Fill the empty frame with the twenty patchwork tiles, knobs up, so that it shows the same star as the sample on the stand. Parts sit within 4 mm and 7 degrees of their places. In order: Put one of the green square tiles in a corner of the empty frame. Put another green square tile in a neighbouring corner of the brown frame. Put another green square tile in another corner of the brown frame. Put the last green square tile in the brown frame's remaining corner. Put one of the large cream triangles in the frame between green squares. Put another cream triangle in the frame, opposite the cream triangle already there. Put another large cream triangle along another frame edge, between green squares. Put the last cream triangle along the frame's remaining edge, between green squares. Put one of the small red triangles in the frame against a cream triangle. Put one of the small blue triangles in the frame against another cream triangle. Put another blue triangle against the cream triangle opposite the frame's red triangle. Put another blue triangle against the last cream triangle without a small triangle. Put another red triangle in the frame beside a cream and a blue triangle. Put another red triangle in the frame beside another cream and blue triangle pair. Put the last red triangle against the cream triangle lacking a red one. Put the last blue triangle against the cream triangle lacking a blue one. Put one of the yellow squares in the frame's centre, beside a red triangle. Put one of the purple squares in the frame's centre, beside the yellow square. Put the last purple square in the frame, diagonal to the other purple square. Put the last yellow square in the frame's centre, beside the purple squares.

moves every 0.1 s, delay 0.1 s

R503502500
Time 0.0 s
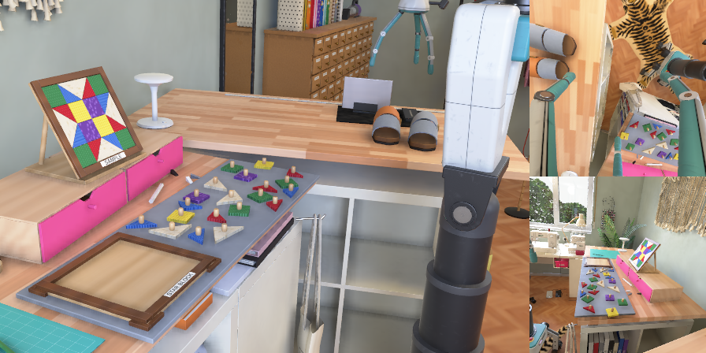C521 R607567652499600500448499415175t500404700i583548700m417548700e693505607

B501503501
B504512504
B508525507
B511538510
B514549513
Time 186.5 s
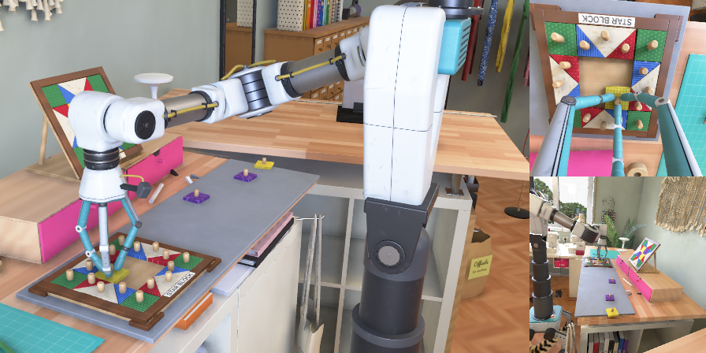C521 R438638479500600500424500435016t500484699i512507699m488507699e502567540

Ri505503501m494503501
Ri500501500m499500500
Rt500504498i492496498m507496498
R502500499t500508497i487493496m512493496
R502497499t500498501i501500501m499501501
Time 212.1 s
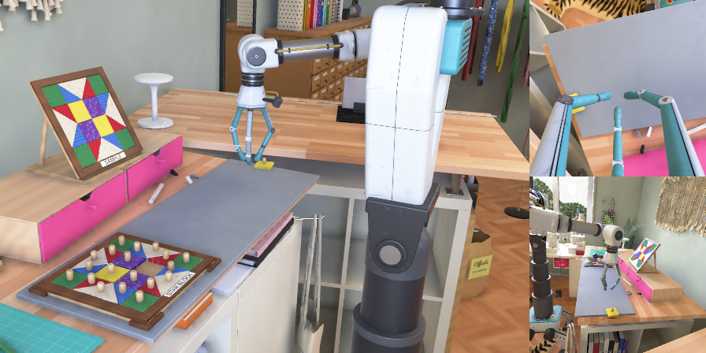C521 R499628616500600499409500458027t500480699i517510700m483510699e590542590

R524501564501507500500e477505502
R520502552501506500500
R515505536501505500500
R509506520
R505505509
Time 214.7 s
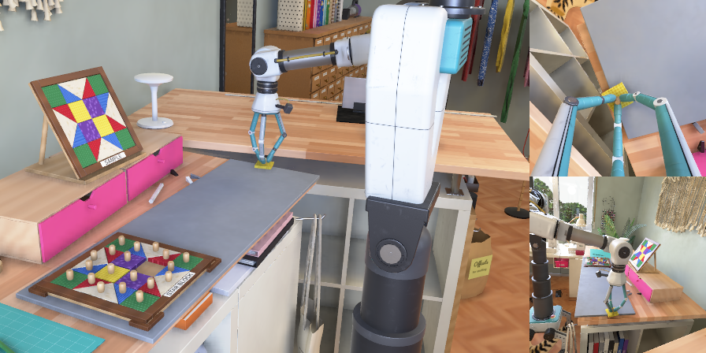C521 R509639643500600500405500468007t500490698i508505698m492505698e588544590

R500496497t500516494i479488490m521487490
R500490497t500515494m520488490
R499479495
R498470491
R494470479500500500500
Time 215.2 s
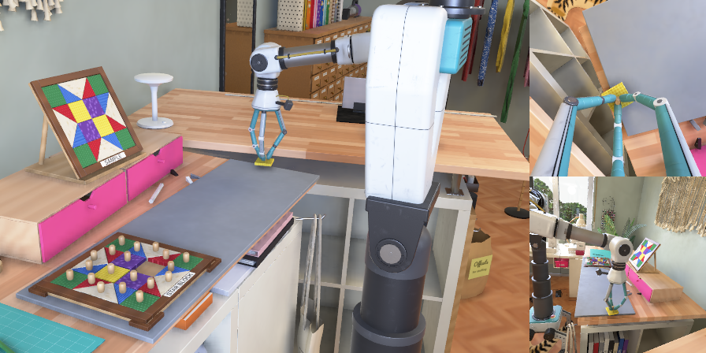C521 R509635643500600500405500468007t500490698i508505698m492505698e588544590

R489476464500501500500
R483486448
R479493438500502499500
R477497431500503499500t500516494i479487490m521487490e486506500
R476499428e482505501
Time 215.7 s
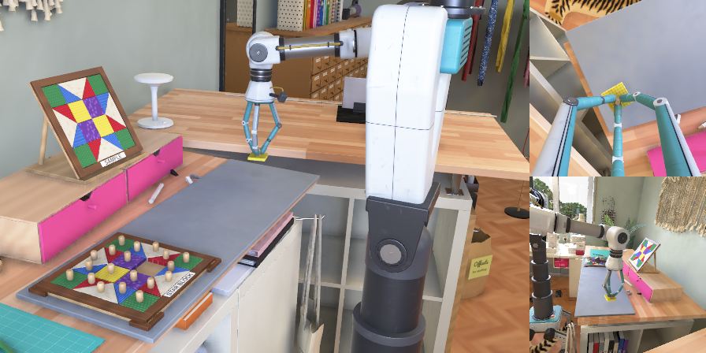C521 R503628627500600500405500470007t500490698i508505698m492505698e591542590

R476500426500503500500e480507501
R477501426
R477501425499502500500
R477501425499502500500
R477500425499503500500
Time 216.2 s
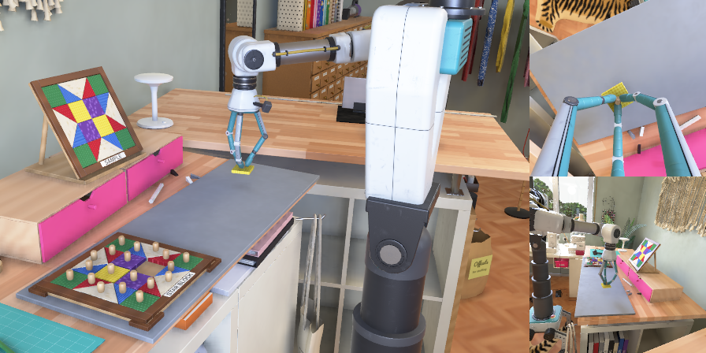C521 R493628599500600501404500473007t500490698i508505698m492505698e587543591

R476500425
R476500425500503500500t500515494i480488490m520487490
R476501426
R477501425499502500500e461514494
R477501425499502500500e458513492
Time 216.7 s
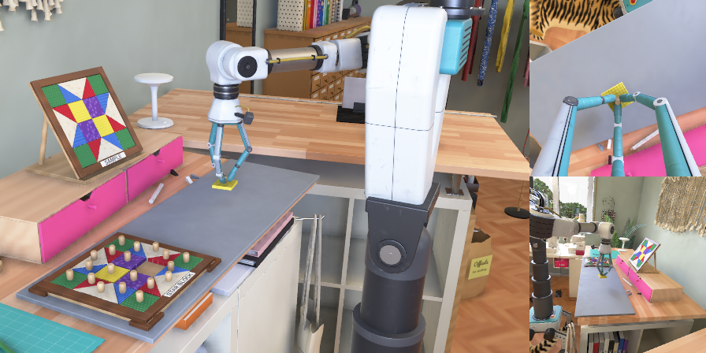C521 R483628570500600500403500476007t500490698i508505698m492505698e574549590

R477500425499503500500t500516494i478487490m522486490
R476500426
R477501425500502500500
R476501426500502500500
R477501425500503500500
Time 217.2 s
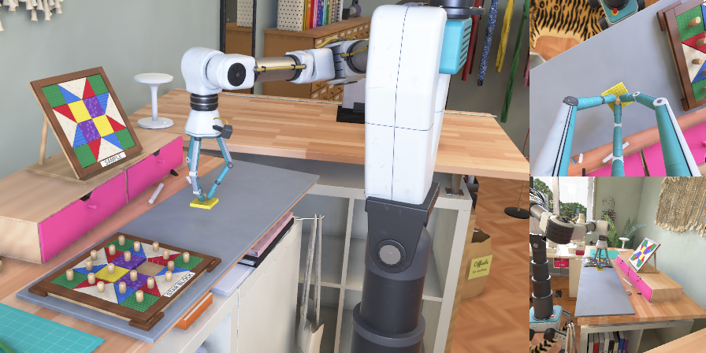C521 R473628542500600500402500480007t500490698i508505698m492505699e555556585

R477501425i480487491m521487490e454512477
R477501426500503500500e453509474
R477501426t500515495m520487490
R477500426500503500500
R477501426t500514495i480488491m519487491
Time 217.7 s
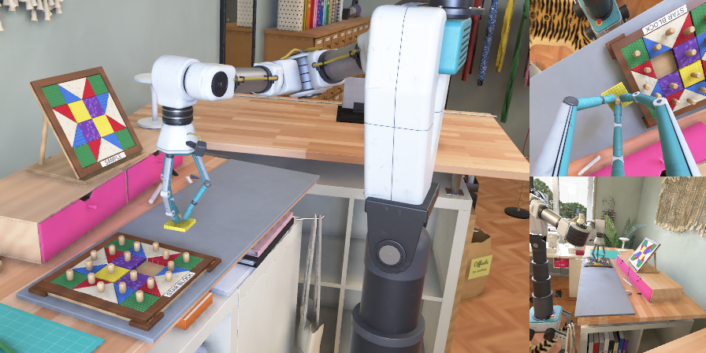C521 R464628513500600500401500483007t500490698i508505699m492505699e532562573

R478503429500502500500i481489491m519488491
R480506436500502500500t500514495i482489492m518489491
R485512451
R491516467
R496516482
